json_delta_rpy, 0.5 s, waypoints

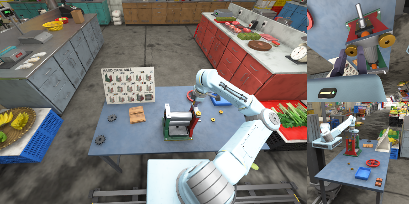R 456 -69 251, 0 -1 -100, -100 10 0, 27. Base. Head 0 49. Camera 18 184 782, 65 0 -76, 0 -100 0

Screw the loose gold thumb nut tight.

{"arm": {"position": {"x": 2.0, "y": 4.0, "z": 0.0}, "rotation": {"roll": -0.1, "pitch": -0.6, "yaw": -23.0}, "grip": 0.25}, "base": {"forward": -0.1, "left": 0.0, "turn_left": 0.0}, "head": {"pan": -0.6, "tilt": 0.0}}
